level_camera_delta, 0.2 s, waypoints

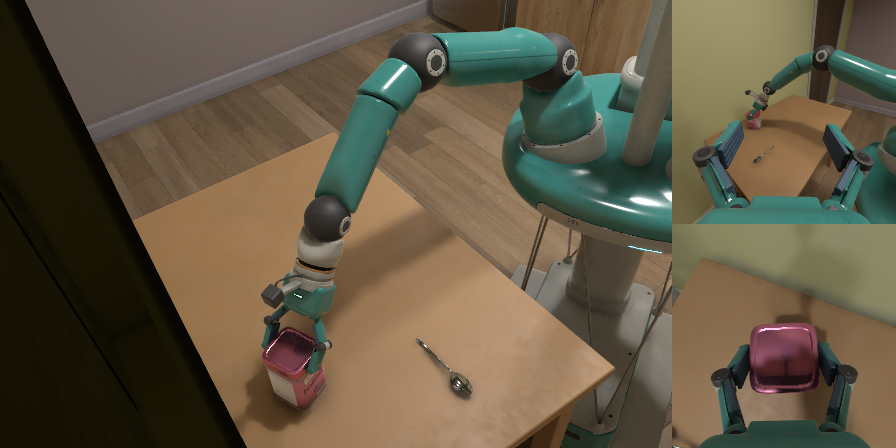R -149 790 543, -33 81 -49, -83 -1 56, 79. L 395 495 595, -95 7 29, 30 7 95, 96. Camera 890, -7 68 73, 100 10 0

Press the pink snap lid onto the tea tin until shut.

R501509501502500499485 L499500499500500500500
